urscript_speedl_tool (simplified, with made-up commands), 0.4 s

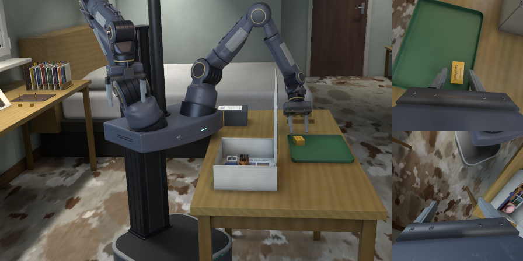R -239 349 1488, 0 100 0, 90 0 44, 100. L 408 585 1843, 1 87 -50, -100 0 -3, 51. Base. Camera 643, -1 30 96, 100 4 0

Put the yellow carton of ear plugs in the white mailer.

right: speedl(in_tool([0.000, 0.000, 0.000, 0.00, 0.00, 0.00]), a=5)
right: rq_move(23)
left: speedl(in_tool([0.000, 0.000, 0.076, 0.00, 0.00, -0.02]), a=5)
left: rq_move(143)
set_base([0.000, 0.000, 0.000])
